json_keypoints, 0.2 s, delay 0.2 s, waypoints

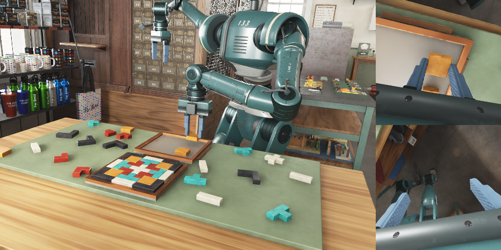R 316 -271 276, 0 0 -100, 0 -100 0, 110. L 379 162 60, 0 1 -100, -62 78 1, 39. Base. Camera 927 1046 403, -49 -82 -29, -87 49 5
{"right": {"points": [316.0, -271.0, 396.3, 316.1, -205.9, 276.4, 316.0, -335.9, 276.2]}, "left": {"points": [378.8, 160.4, 179.8, 360.5, 185.1, 60.1, 397.2, 139.2, 59.4]}, "base": [0.0, 0.0, 0.000]}

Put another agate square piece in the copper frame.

{"right": {"points": [316.0, -271.0, 396.4, 316.1, -205.8, 276.4, 316.0, -335.8, 276.3]}, "left": {"points": [377.8, 160.8, 176.6, 360.4, 184.3, 57.0, 395.2, 140.7, 56.3]}, "base": [0.0, -0.1, 0.000]}
